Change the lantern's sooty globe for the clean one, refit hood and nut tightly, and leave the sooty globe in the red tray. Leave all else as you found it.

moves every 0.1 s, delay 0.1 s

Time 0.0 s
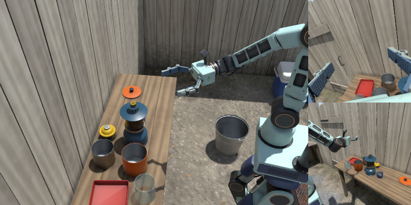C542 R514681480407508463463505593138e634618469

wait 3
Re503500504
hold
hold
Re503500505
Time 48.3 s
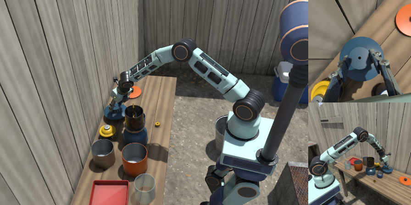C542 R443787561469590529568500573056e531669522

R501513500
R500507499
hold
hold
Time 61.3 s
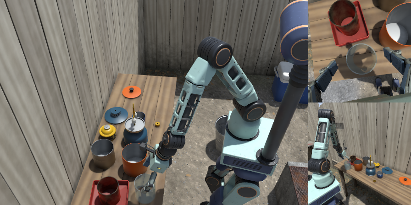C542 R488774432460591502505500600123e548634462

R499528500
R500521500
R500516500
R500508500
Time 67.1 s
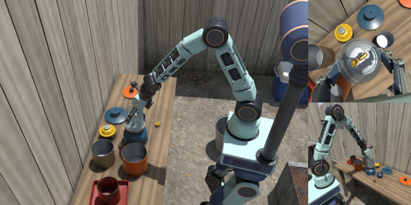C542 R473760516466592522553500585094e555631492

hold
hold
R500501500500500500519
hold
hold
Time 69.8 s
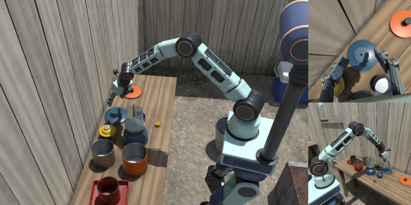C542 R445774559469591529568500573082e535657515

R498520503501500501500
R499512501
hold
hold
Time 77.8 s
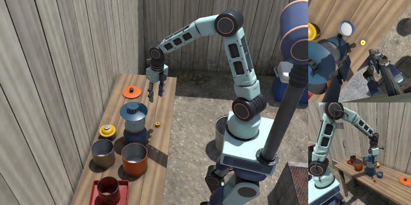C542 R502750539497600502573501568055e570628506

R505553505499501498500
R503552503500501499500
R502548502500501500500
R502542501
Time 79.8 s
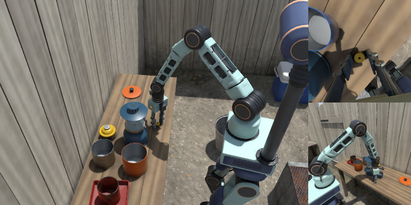C542 R504801542500600500577500564042e545654526

R500500500500500500476
hold
hold
hold
hold
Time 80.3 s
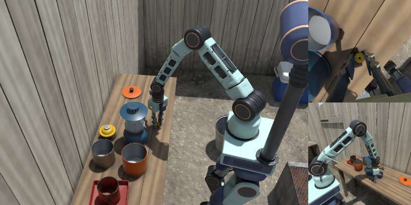C542 R504801541500600500577500564026e545654526

hold
hold
hold
R500482500e506487492
R500464500
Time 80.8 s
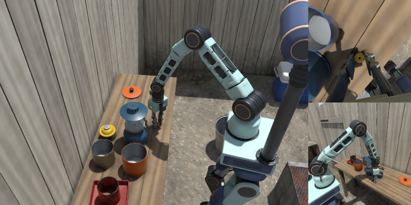C542 R504801541500600500577500564026e545654526

R499451499
R499449498500499499500
R497447497500498499500
R495448496500498500500
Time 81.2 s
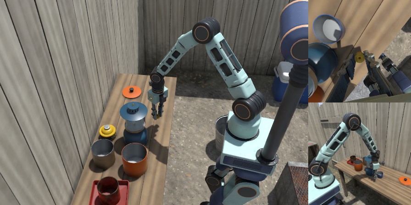C542 R503782541500600501576500565026e553642520

R493448494499497500500
R491448492499495499500
R489450489500494499500
R485451487500493500500
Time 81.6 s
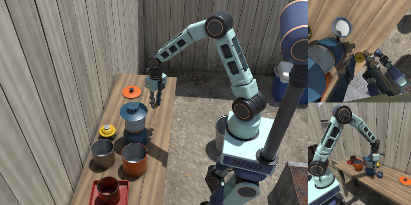C542 R500759539500600500573500569026e563633512

R481454482499490500500
R477459479499488500500
R472465476500486500500
R469470472500485500500
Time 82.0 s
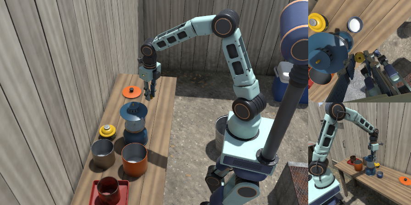C542 R492739532500600500562500578026e566629506

R469478472500484500500
R471484475500485500500
R476495479500488500500
R482505484500491500500
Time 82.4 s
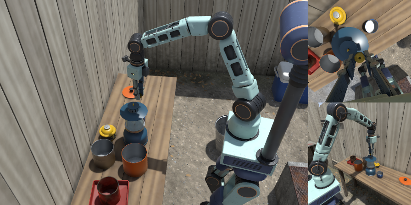C542 R479728520500600500542500591026e561631504

R490511491
R496513497500498501500
R500508500
hold
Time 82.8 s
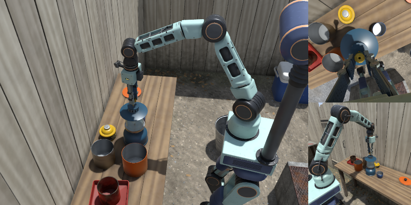C542 R474732516500600500534500594026e556633505

hold
R498501500
R497503501
R498504501
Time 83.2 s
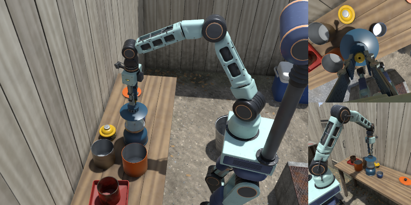C542 R474733516500600500534500594026e556633505

R499505500
R500505500
R500505500
R500504500
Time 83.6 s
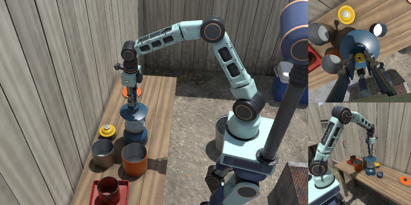C542 R473735516500600500534500594026e555634506

R500504500
hold
hold
hold
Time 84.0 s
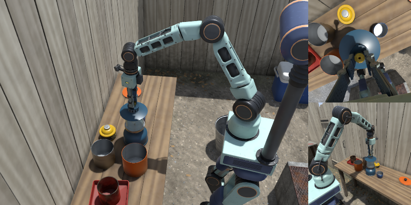C542 R473737516500600500534500594026e555635506

R500500500500523500500
R500500500500545500500
R500500500500553500500
R500500500500553500500
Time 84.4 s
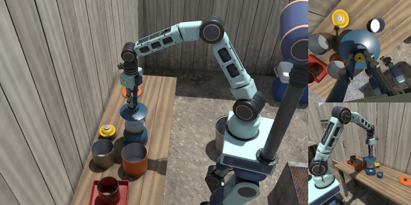C542 R473737516500600500563500577026e554634504

R500500500500553500500
R500500500500553500500
R500500500500553500500
R500500500500554501500
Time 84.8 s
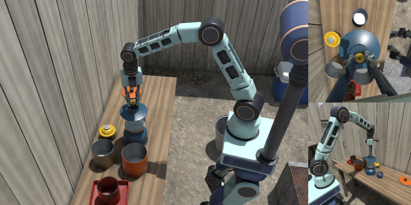C542 R473737516500600501600500509026e553633499

R500500500500553501500
R500500500500551501500
R500500500500538501500
R500500500500525501500
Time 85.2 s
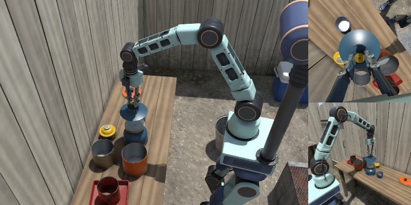C542 R473737516500600500576500435026e551633495

R500500500500519501500
R500500500500518501500
R500500500500518500500
R500500500500518500500
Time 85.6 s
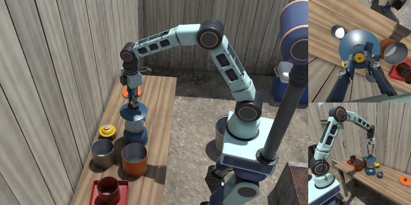C542 R473737516500600500551500414026e551633493

R500500500500517500500
R500500500500518500500
R500500500500518500500
R500500500500518500500e497501493
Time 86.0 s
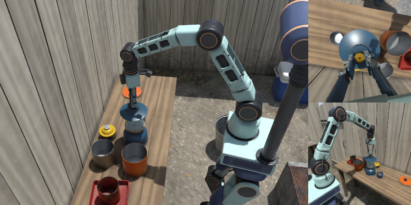C542 R473737516500600500526500403026e551633492

R500500500500517500500
R500500500500517500500
R500500500500518500500
R500500500500518500500
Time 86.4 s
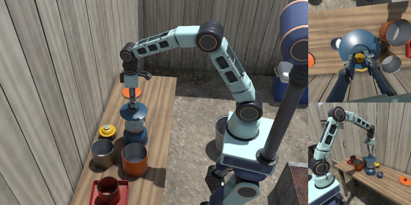C542 R473737516500600500500500400026e550633489

R500500500500517500500
R500500500500517500500
R500500500500518500500
R500500500500520500500
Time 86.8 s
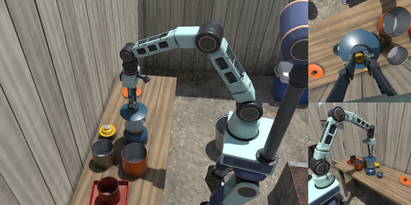C542 R473737516500600500473500404026e549633488

R500500499500532500500
R500500499499543500500
R500500499499537500500
R500500499500525500500
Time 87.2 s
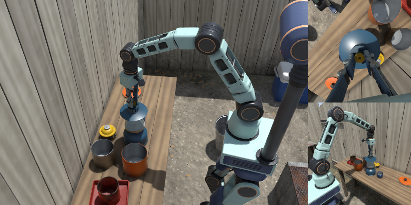C542 R473737516500600500432500426026e549633486

R500500499500519500500
R500500499499518500500
R500500499500518500500
R500500499500520500500
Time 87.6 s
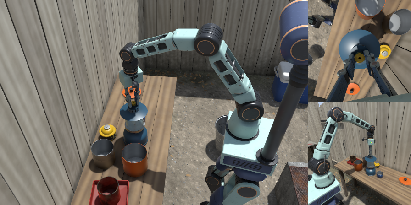C542 R473737516500600500412500453026e548634484

R500500499499532500500
R500500499499546500500
R500500499500552500500
R500500499500553500500
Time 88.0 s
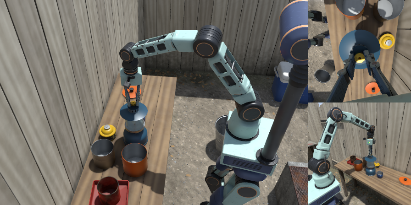C542 R473737516500600500400500500026e547634481

R500500499500554500500
R500500499500550500500
R499500499500531500500
R499500499500512500510
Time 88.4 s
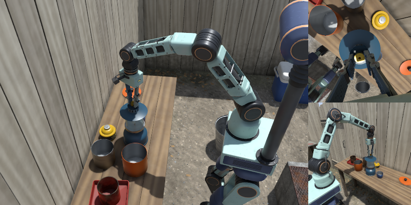C542 R473737516500600500428500570026e545635476

hold
hold
hold
R501500501
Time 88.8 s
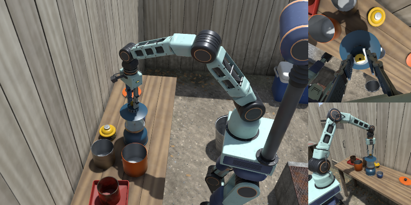C542 R473737516500600500436500577036e545636476

hold
hold
hold
R500500500500477500500
R500500500500455500500
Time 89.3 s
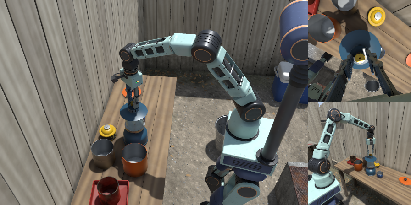C542 R473737516500600500436500577036e545635476

R500500501500447500500
R500500500500447500500
R500499500500447500500
R500499500500447500500
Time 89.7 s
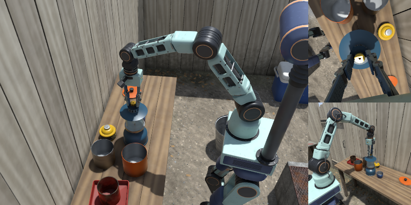C542 R473737516500600500401500515036e547634480

R500500500500447500500
R500500500500446500500
R500500500500446500500
R500499500500446500500
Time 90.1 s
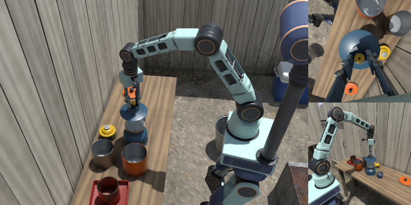C542 R473737516500600500421500439036e548633485

R500499500500447500500
R500500500500447500500
R500500500500448500500
R500500500500446500500
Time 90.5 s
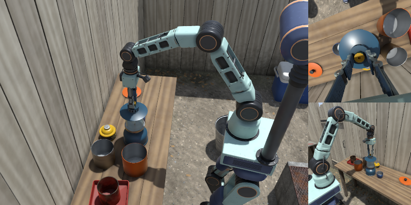C542 R473737516500600500489500401036e550633490

R500500500500446500500
R500501500500446500500
R500501500500447500500
R500500501500446500500e502500506
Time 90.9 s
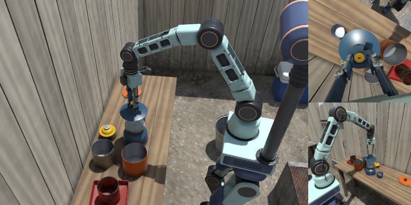C542 R473737516500600500564500423036e551633494

R500500501500447500500
R500500500501447500500
R500500500501447500500
R500499500500446500500
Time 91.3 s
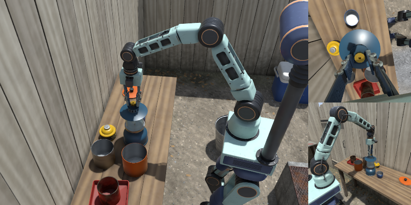C542 R473737516500600500600500493036e552633497

R500500500500447500500
R500500500500447500500
R500500500500446500500
R500500500500450500500
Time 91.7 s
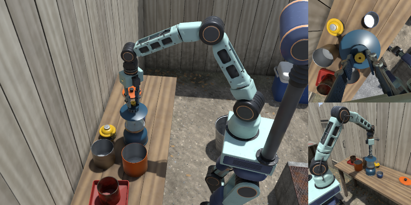C542 R473737516500600500574500567036e554634502

R500500500500468500500
R500500500
hold
R500500500500500500485
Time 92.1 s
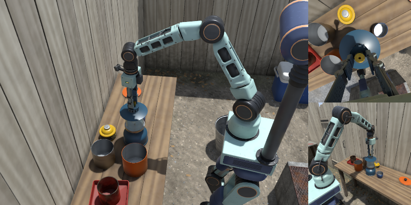C542 R473737516500600500534500594036e554635505

hold
hold
hold
hold
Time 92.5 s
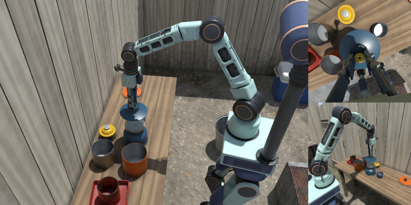C542 R473737516500600500534500594027e554635505

hold
R500500500500500500494
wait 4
R500501500500523500500
R500501500500545500500
R500501500500552500500
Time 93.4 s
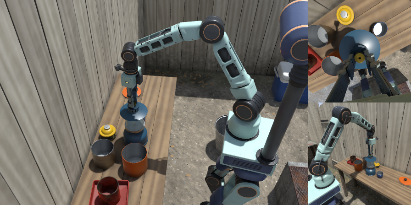C542 R473737516500600500547500588026e554634505

R500501500500553500500
R500501500500553500500
R500501500500554500500
R500501499500553500500
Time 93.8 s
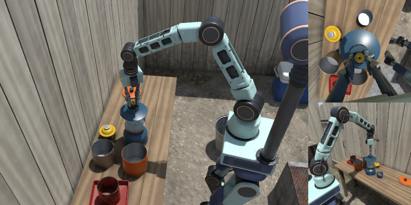C542 R473737516500600500596500528026e553633500

R500501499500554500500
R500501499499553500500
R500501500500551500500
R499501499500539500500
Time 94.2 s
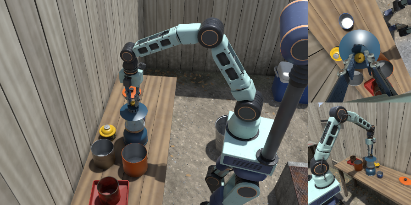C542 R473737516500600500587500451026e552633495

R499501499500525500500
R499501500500519500500
R499501500500518500500
R499501499500517500500
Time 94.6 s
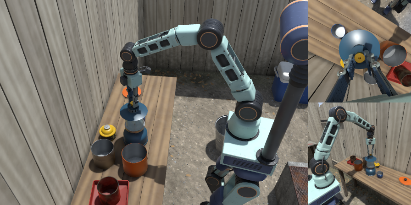C542 R473737516501600500556500417026e551633493

R499501499500517500500
R499501500500517500500
R499501500500518500500
R499501500500518500500
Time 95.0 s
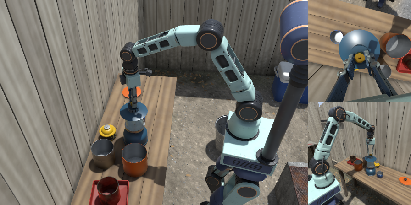C542 R473737516501600500532500405026e550633492

R499501499500517500500
R499501499500517500500
R499501500500520500500
R499501500500532500500
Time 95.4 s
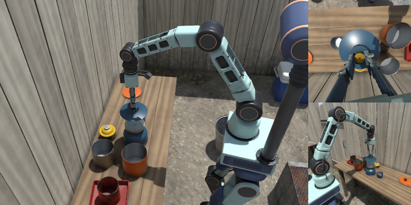C542 R473737516501600500506500400026e550633490

R499501500500543500500
R499501500500537500500
R499501500500526500500
R499501500500519500500
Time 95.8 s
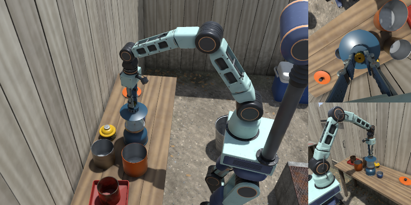C542 R473737516501600500455500410026e549633487

R499501500500518500500
R499501500500517500500
R499501500500520500500
R499501500500532500500
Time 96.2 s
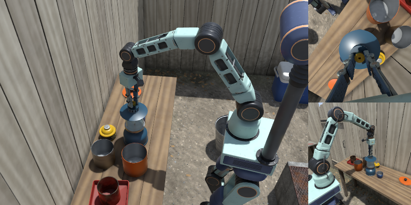C542 R473737516501600500432500426026e548634486

R499501500500545500500
R499501500500552500500
R500501500500554500500
R500501500500554500500
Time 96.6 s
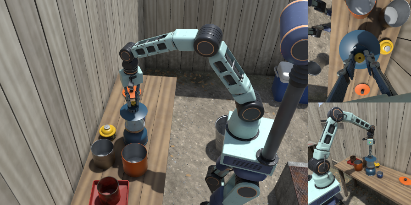C542 R473737516501600500402500479026e547634483

R500502500500554500500e495503485
R500502500500554500500
R500502499500550500500
R500501499500531500500
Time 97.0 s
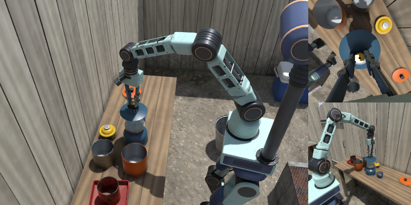C542 R473737516500600500417500556026e545635477

R500501499500510500510
hold
R500501500500500500500
hold
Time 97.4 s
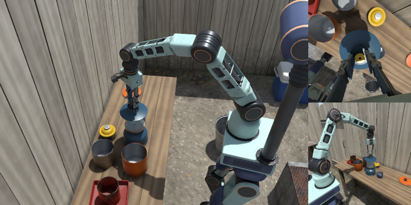C542 R473737516500600500436500577036e545636475

hold
hold
hold
R500500500500478500500
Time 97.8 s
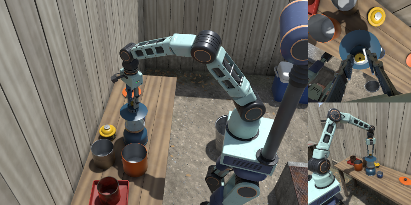C542 R473737516500600500436500577036e545636475

R500500500500455500500
R500500501500447500500
R500500500500446500500
R500499500500446500500
